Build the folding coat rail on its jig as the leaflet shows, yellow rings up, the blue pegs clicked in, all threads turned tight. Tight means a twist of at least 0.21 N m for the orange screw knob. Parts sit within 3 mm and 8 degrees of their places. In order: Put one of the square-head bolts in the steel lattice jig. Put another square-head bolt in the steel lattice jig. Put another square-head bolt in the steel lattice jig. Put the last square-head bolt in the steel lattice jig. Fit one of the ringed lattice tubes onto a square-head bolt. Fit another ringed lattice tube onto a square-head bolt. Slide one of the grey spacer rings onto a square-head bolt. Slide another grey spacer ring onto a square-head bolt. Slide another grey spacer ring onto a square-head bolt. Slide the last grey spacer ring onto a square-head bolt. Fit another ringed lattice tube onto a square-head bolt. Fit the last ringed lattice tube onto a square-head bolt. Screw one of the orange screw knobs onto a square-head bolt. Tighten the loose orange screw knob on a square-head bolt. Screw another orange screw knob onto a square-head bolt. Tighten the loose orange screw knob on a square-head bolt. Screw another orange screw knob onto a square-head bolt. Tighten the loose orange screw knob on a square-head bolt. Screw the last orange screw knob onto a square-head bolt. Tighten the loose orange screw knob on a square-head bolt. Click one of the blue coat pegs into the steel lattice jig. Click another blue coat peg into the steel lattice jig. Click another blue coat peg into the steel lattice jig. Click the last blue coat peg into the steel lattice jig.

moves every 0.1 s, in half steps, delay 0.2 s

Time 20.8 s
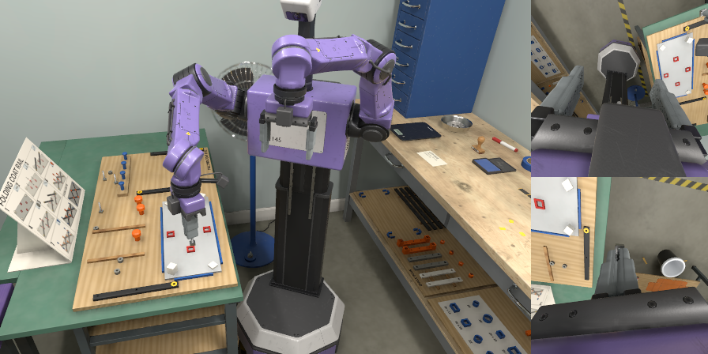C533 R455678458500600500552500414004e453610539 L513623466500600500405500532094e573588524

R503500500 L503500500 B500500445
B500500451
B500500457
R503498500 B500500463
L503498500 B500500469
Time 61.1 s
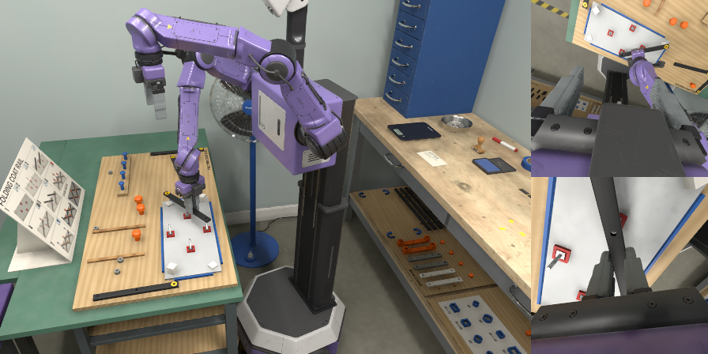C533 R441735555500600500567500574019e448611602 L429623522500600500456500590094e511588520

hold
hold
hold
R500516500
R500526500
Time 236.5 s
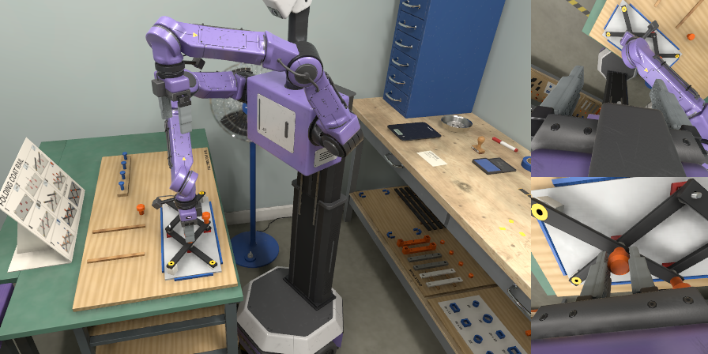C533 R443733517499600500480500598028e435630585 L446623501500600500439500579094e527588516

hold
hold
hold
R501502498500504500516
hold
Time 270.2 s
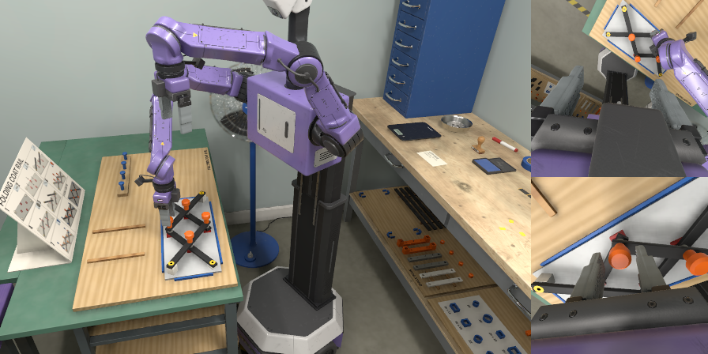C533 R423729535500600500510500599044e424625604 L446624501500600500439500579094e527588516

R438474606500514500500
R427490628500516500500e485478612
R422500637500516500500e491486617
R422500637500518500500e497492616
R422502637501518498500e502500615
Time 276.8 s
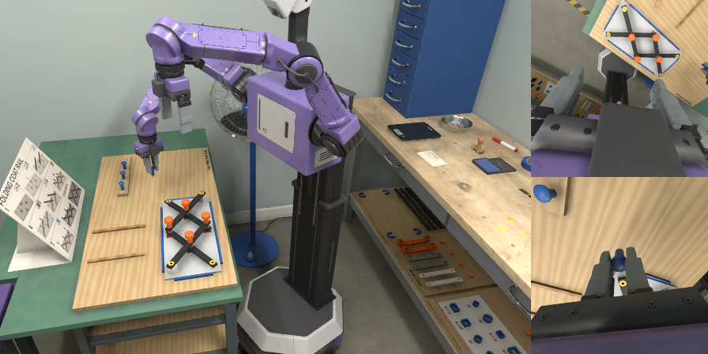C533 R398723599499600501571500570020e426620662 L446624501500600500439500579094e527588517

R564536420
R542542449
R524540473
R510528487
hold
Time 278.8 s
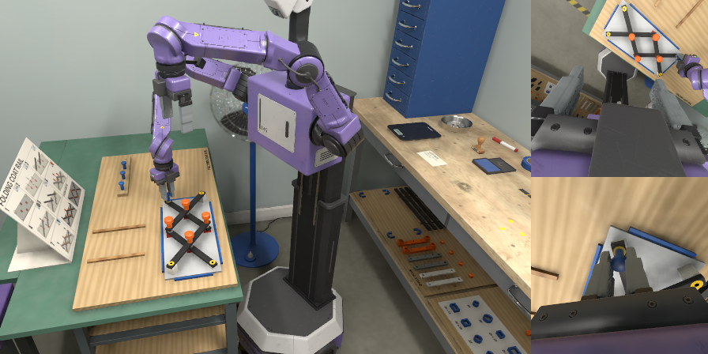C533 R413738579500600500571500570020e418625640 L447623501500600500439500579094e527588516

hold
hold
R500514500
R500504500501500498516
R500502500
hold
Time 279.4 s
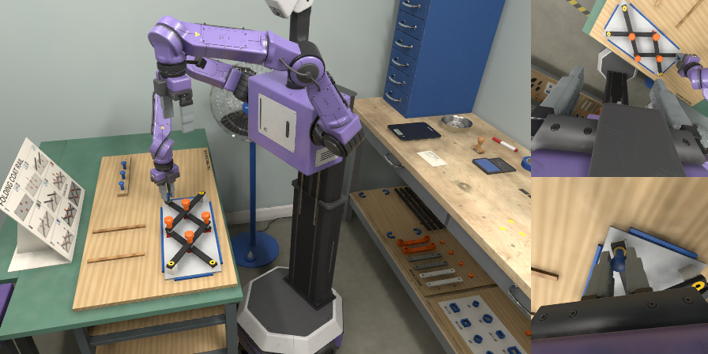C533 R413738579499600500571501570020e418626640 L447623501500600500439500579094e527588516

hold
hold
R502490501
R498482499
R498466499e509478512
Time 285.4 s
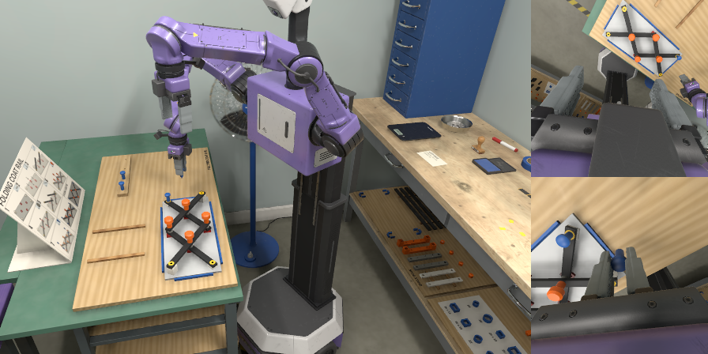C533 R427723598499600500520500598020e429620667 L446623501500600500439500579094e527588517

R569518460498480499500
R544524476500482497500
R521520489
hold
hold
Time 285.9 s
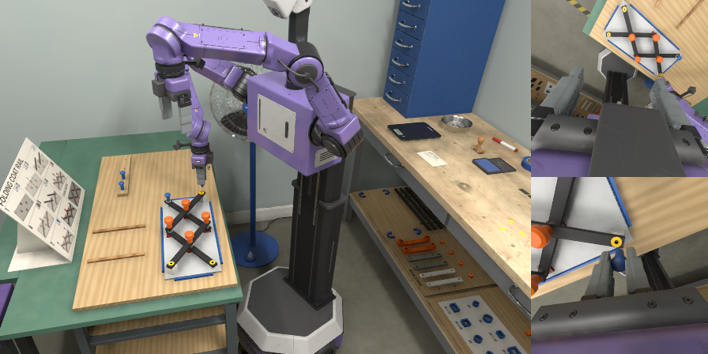C533 R446726587499600500503500600020e422619648 L447624501500600500439500579094e527588517

hold
hold
R496504499
R488510499
R484514501
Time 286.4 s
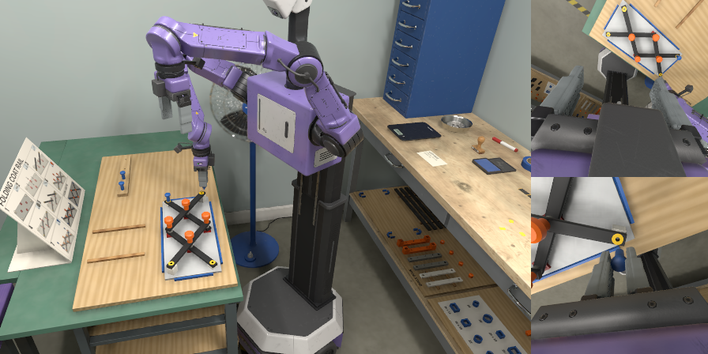C533 R447727587500600500500500600020e421619647 L446623501500600500439500579094e527588517

R486512499
R490512500
R496512499
R500514500
R501516498
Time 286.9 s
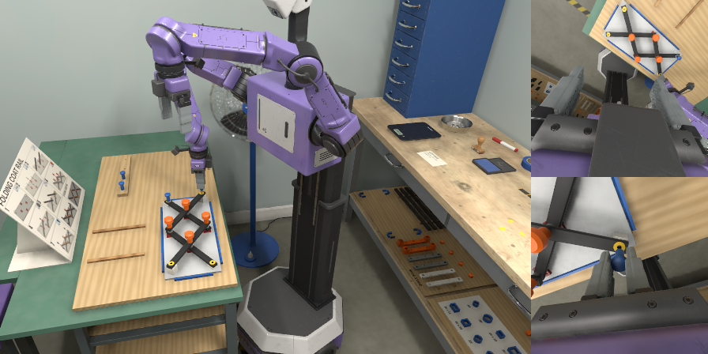C533 R444729586500600500500500600020e421621646 L446624501500600500439500579094e527588516

R500522500
R500528500
R500530500
R500530500498500499500
R500526500
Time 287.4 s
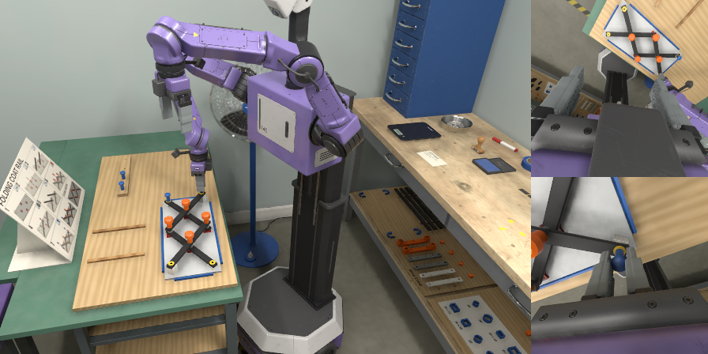C533 R444733586499600500501500600020e420622644 L447623501500600500439500579094e527588516

hold
hold
R500514500
R500504500501500498516e501496496
R500502500
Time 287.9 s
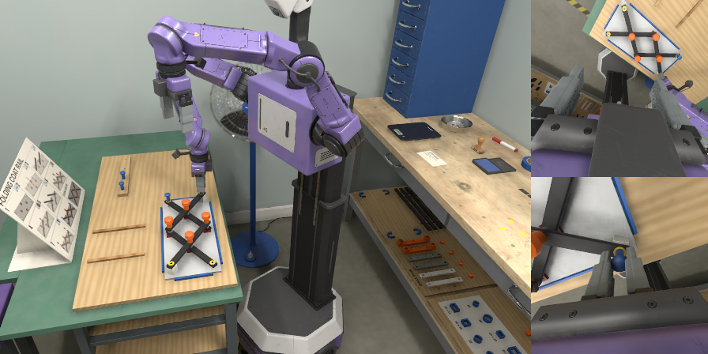C533 R444733586499600500500500600020e419623644 L447623501500600500439500579094e527588516

hold
hold
R502496501
R502490501
R500482500
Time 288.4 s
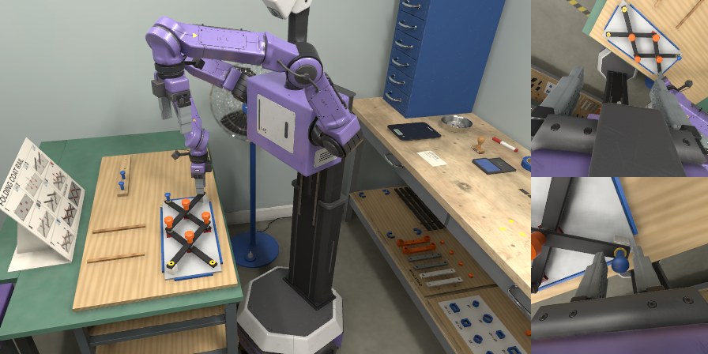C533 R444733586500600500500500600036e420622643 L446623501500600500439500579094e527588516

R500468500
R496456502
R477448510
R451450521
R416466537
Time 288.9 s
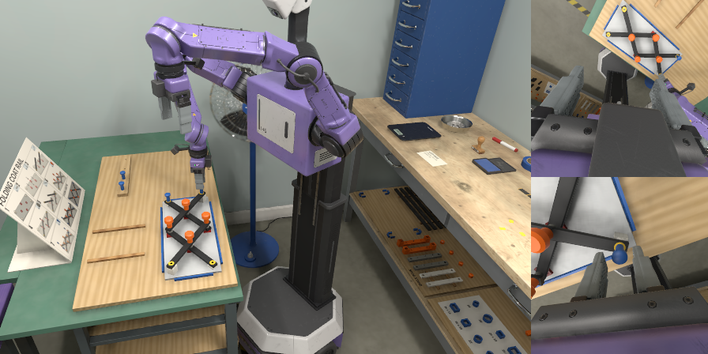C533 R444727586500600500500500600036e421620647 L446624501500600500439500579094e527588516

R388484548
R370496554
R366500556
R366500556
R366500556
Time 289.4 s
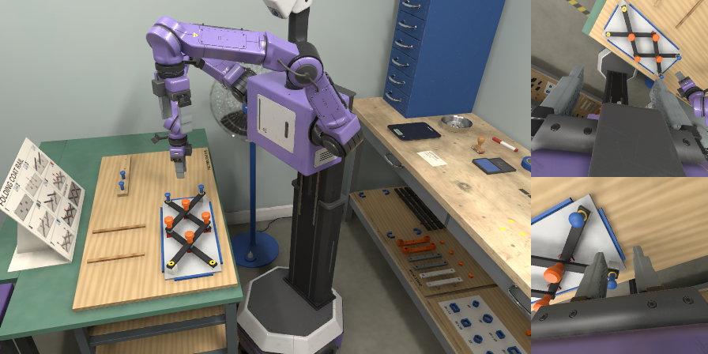C533 R422721595500600499500501600036e427620664 L446623501500600500439500579094e527588516

R365500558
R364502559
R364502559
R365504558
R365508555
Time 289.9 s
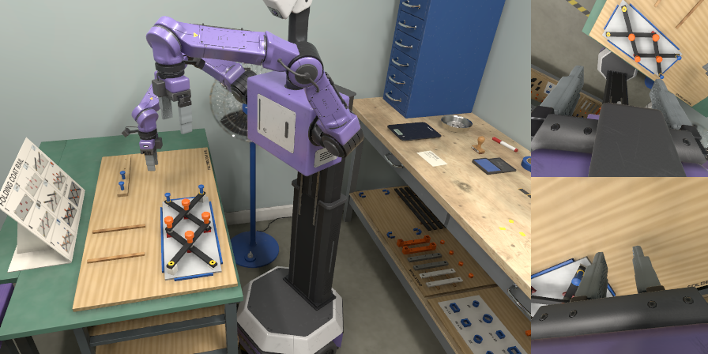C533 R392721607500600500500500600036e429624670 L446623501500600500439500579094e527588516

R370518554
R386532546
R411546537
R441552525
R467548513
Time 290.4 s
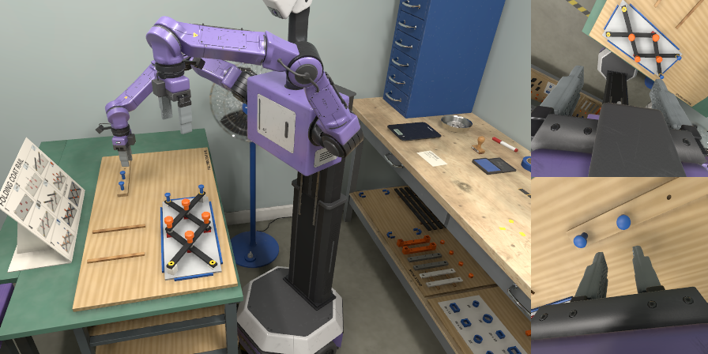C533 R365725619501600500500500600036e424629664 L446623501500600500439500579094e527588517

R486532505
hold
hold
hold
hold
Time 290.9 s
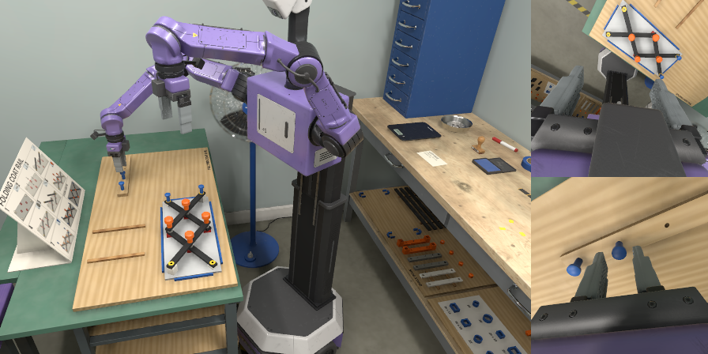C533 R358733621500600500500500600036e420634659 L446623501500600500439500579094e527588517

R500510500
R500520500
R503532500
R501536498
R503534500
R500524500
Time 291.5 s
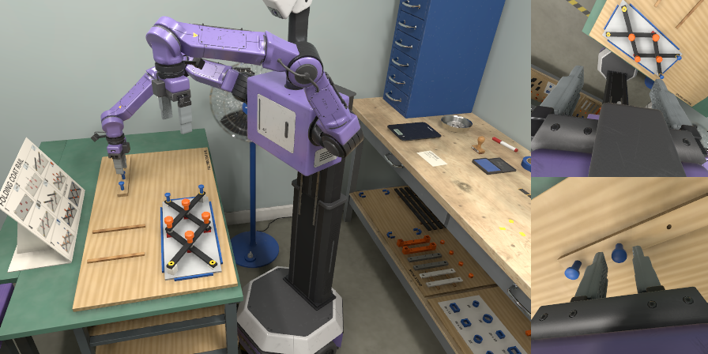C533 R358736621500600500500500600036e419636658 L446623501500600500439500579094e527588516

R501512498
hold
hold
R502500501498500499464
hold
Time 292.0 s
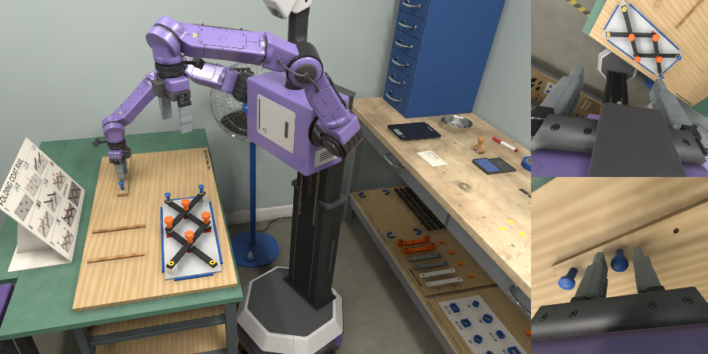C533 R359741621500600500500500600036e418638656 L446624501500600500439500579094e527588516

R500500500500500500500
R500500500
R500498500
R500490500
R500476500
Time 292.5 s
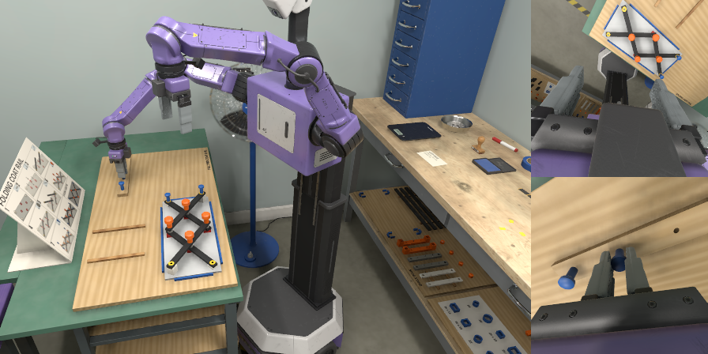C533 R359741621500600500500500600020e418638656 L446623501500600500439500579094e527588516

R500456500
R502438501e512466514
R502420501
R503412500
R501418498
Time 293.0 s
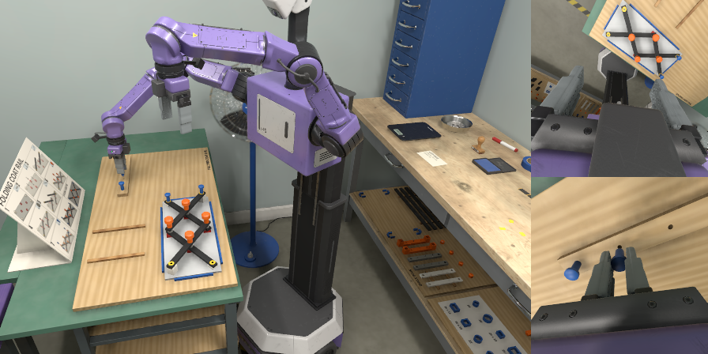C533 R359734621500600500500500600020e420635659 L446624501500600500439500579094e527588516

R500432500
R500460500
R500482500
hold
hold
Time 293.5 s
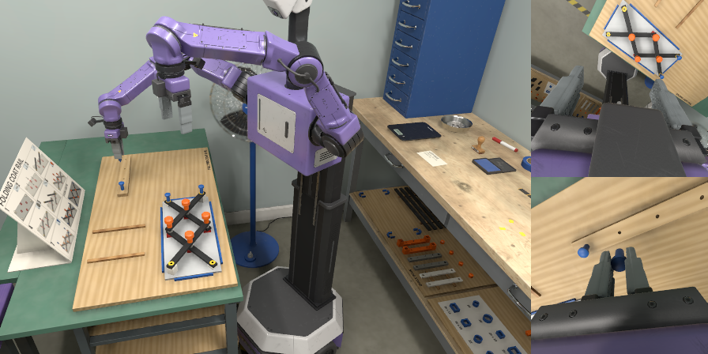C533 R359718621500600500500500600020e423628662 L446624501500600500439500579094e527588516

hold
B500500501
B500500511
B500500527
L502500497 B500500541
R502498494 B500500540
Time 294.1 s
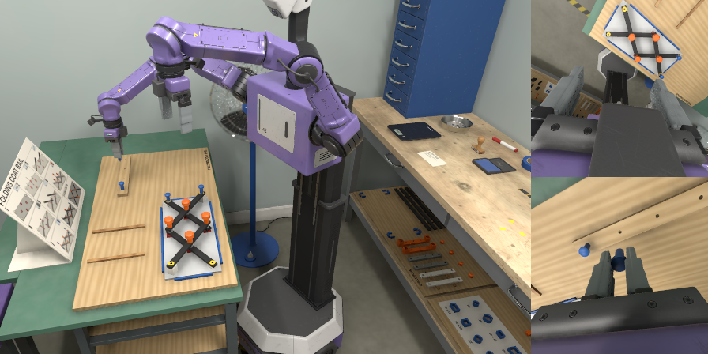C533 R359718620500600500500500600020e423628661 L447623500500600500438500579094e527588516

B500500526
hold
R498502509 L495498509
hold
hold
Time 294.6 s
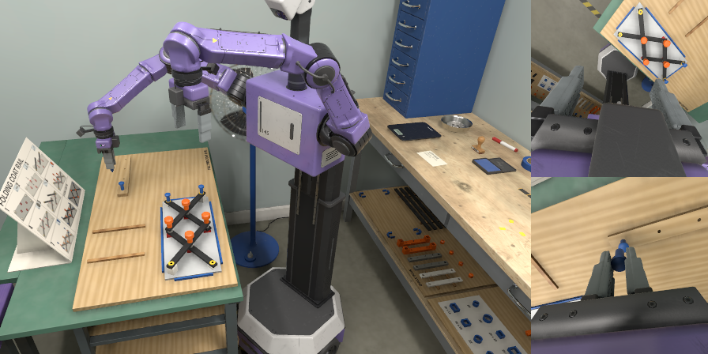C533 R358717600500600501489499599020e416627649 L458624490500600500430499572094e536588516

hold
R502496494
hold
hold
hold
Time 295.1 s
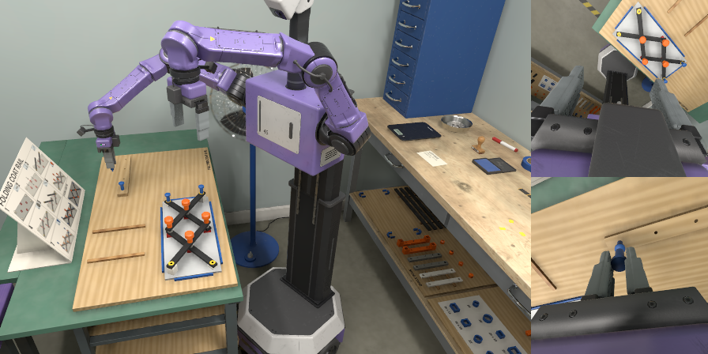C533 R357718602500600500490500599020e417628650 L457624491500600500431500572094e535588516

hold
hold
R502496497
R506488492
R512480484
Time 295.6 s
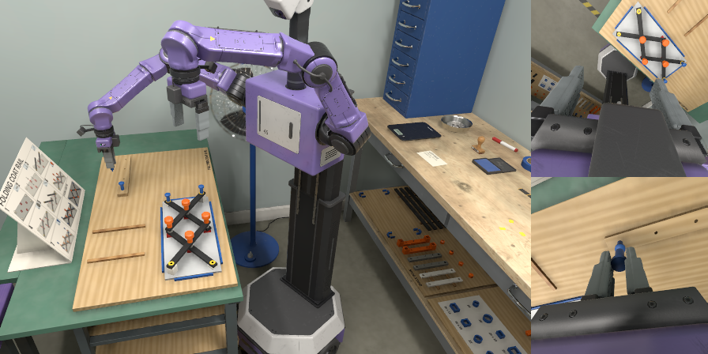C533 R357718602500600500490500599020e417627649 L457623492500600500431500572094e535588516

R525480464
R542484442
R561492414
R574496393
R582500384
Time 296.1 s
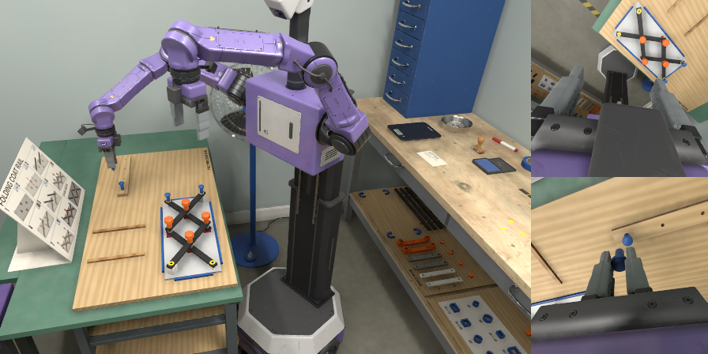C533 R361714596500600500490500599020e417625648 L457623492500600500431500572094e535588516

R584500381
R585498379
R585498379
R585500379
R585500379e505488408
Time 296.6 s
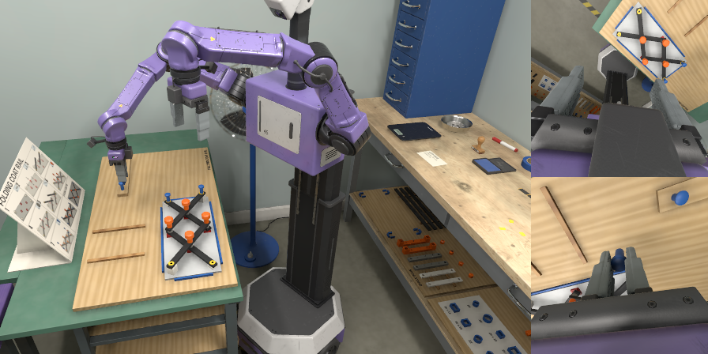C533 R379714571500600500489500599020e416621636 L457624491500600500431500572094e535588516

R587500377e512490403
R587498377
R585500379
R585500379
R584500378
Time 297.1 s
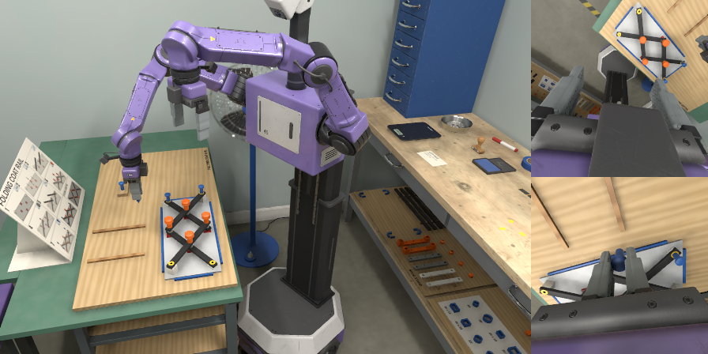C533 R398714544500600501490499599020e418618615 L457624491500600500431500572094e535588516

R584498378
R585500379
R585504379
R583514382
R577526387
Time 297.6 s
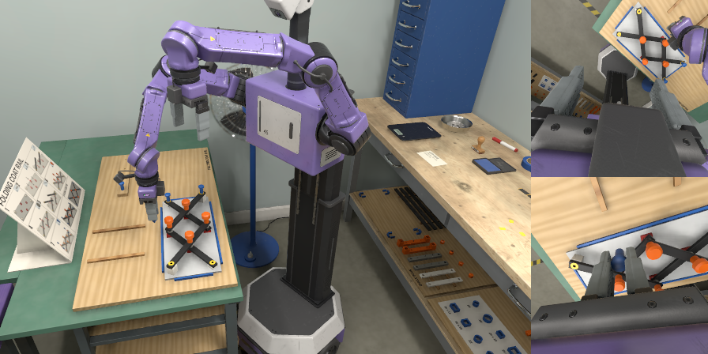C533 R418714517500600501490499599020e425622592 L457624491500600500431500572094e535588516

R563542408
R546554430
R526554459
R510544480
R499526494
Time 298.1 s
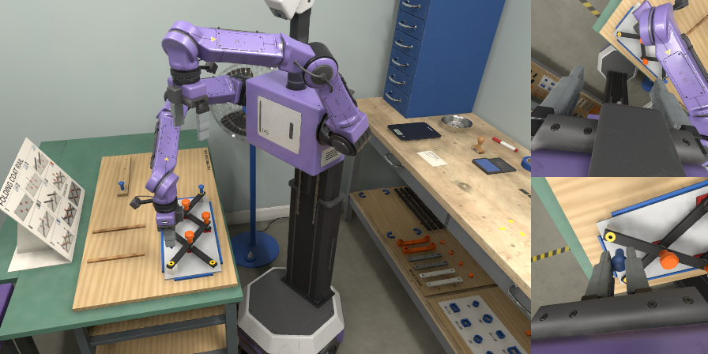C533 R435721494500600501489499599020e438634572 L457624491500600500431500572094e535588516

hold
R497502500
hold
hold
R493504500
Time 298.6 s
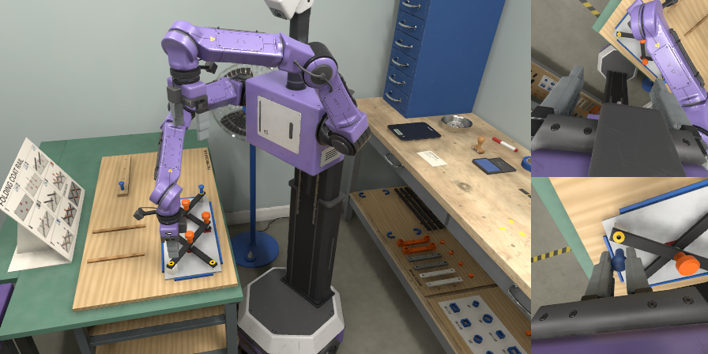C533 R436727492500600500489500599020e440639569 L457623491500600500431500572094e535588516

R487510500
R482514501
R483514499
R488512499
R496512499
R500514500
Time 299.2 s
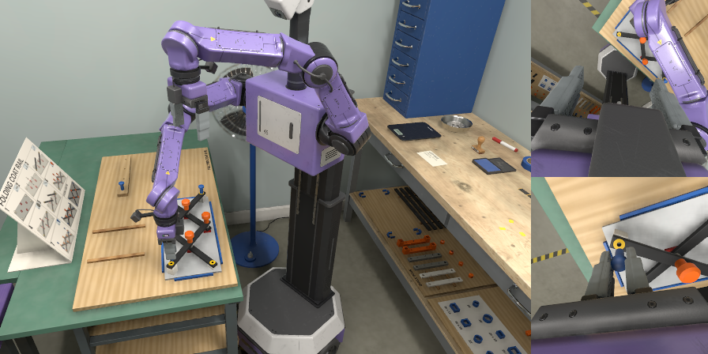C533 R434729492500600500489500599020e440642569 L457624491500600500431500572094e535588516

R500516500
R500522500
R500528500
R500532500
R500534500
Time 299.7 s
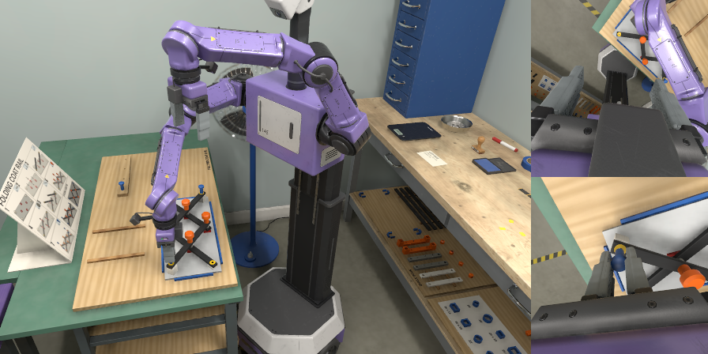C533 R433732492500600500490500599020e441644568 L457623492500600500431500572094e535588516

R500534500
R500526500501500498500
hold
hold
R500514500
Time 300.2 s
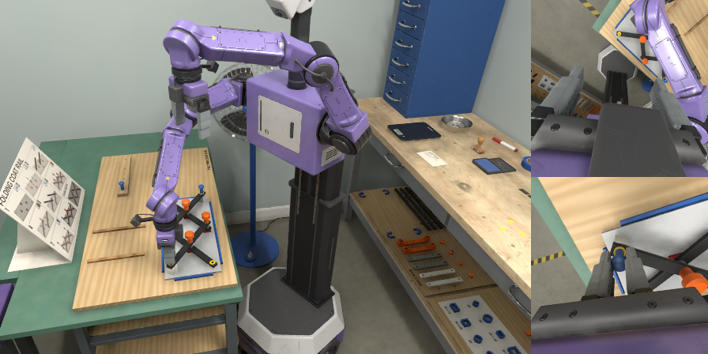C533 R433733492499600499490501599020e441645568 L458623492500600500431500572094e535588516

R500504500501500498516
R500502500
hold
hold
R503494502e505494494
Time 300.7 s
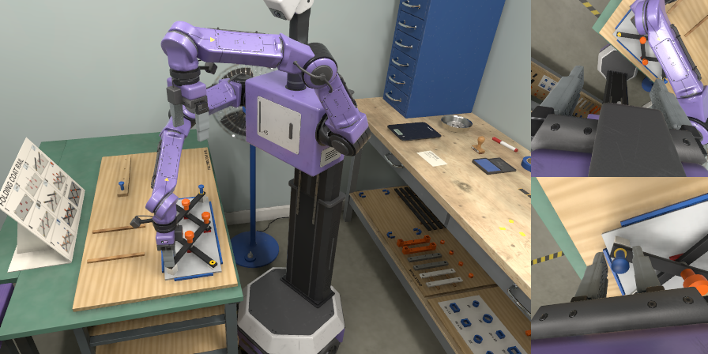C533 R433734491500600500490500599036e440645568 L457624491500600500431500572094e535588516

R502488501
R498482499
R498468499
R498456503
R486446525
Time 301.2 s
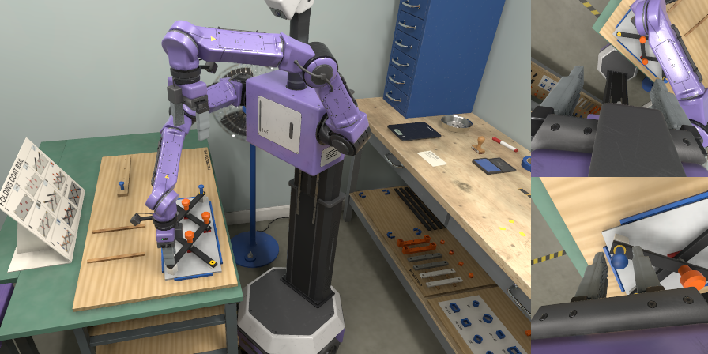C533 R433732492500600500490500599036e441643568 L457623491500600500431500572094e535588516

R470446552
R446460587
R429480615
R419494632
R417500638e440458608
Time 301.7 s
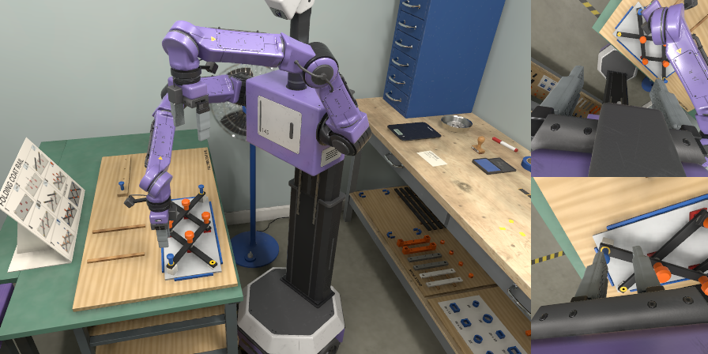C533 R426721501500600499490501599036e434632576 L457623491500600500431500572094e535588516

R417500638
R417502638
R418502636
R417502638
R415502637
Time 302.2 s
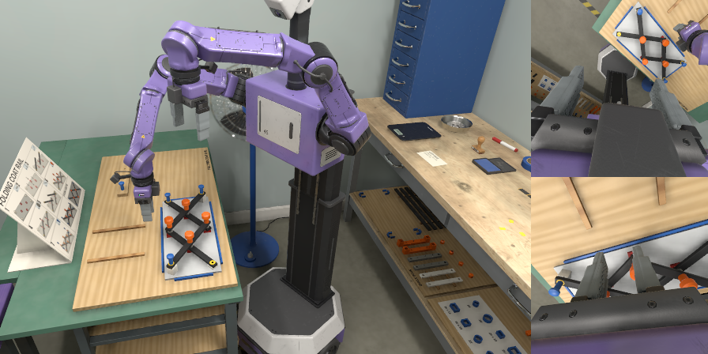C533 R408721531500600499490501599036e420623601 L457623491500600500431500572094e535588516

R414502638
R417502638e495498602
R417502638
R417502638
R417504638
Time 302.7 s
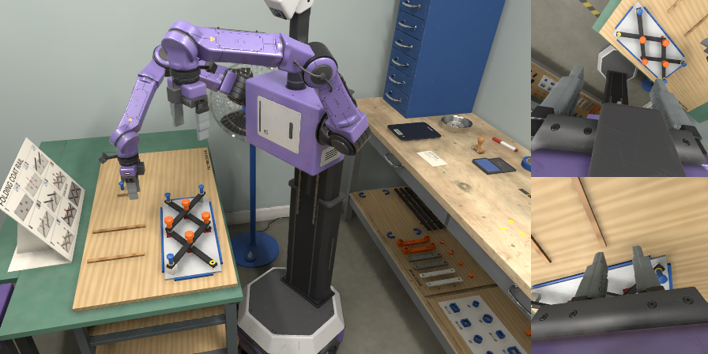C533 R388721562500600499490501599036e415622626 L457624492500600500431500572094e535588516

R417510638
R418518633
R428534616
R443548595
R462556562
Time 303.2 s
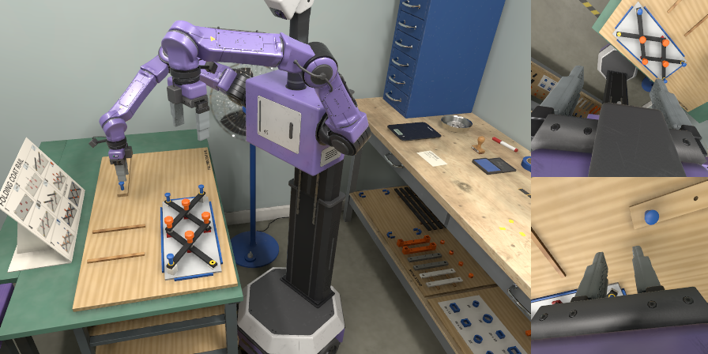C533 R370723591500600498490502599036e416626647 L457623492500600500431500572094e535588516

R479552534
R492534514
hold
hold
hold
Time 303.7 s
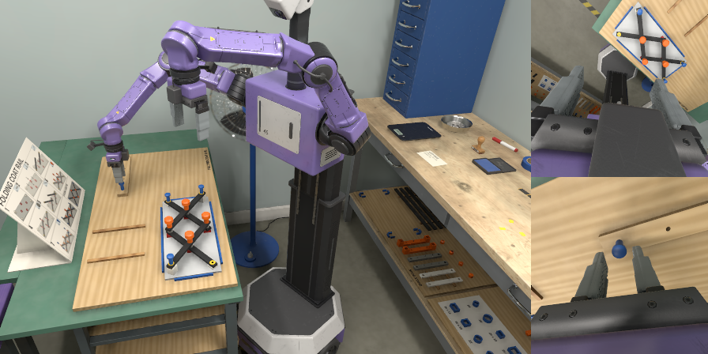C533 R363733602501600499490501599036e415632650 L457624491500600500431500572094e535588516

R500500500
R500502500
R501510498
R501518498
R501530498
R500536500
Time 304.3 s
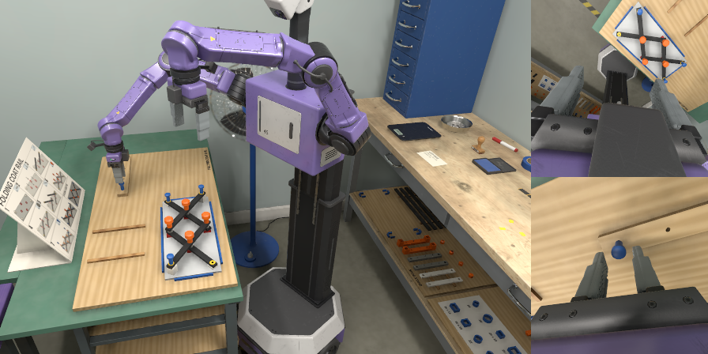C533 R363734602500600499490501599036e415633650 L457624491500600500431500572094e535588516

R500534500
R501526498
hold
R501504498502500501464
hold
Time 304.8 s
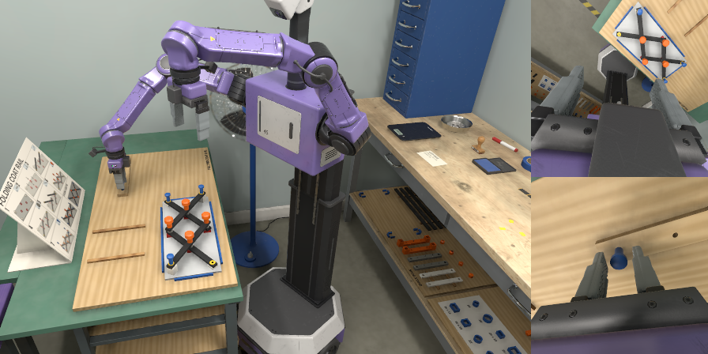C533 R363741602500600500490500599036e414636647 L457624491500600500431500572094e535588516

hold
hold
R500498500
R500486500
R500468500
R506442495
